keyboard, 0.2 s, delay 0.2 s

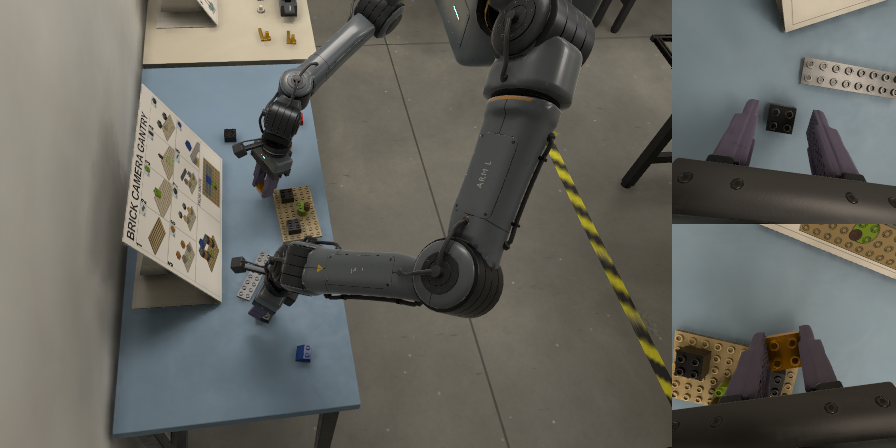R -99 1067 855, -23 96 -13, -60 -3 80, 31. L -78 1065 543, -32 94 13, 36 0 93, 49. Base. Camera 1127, 6 82 58, 100 -7 0

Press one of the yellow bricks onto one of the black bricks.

R> d15 r2 s17 k1 q13 l1 x11
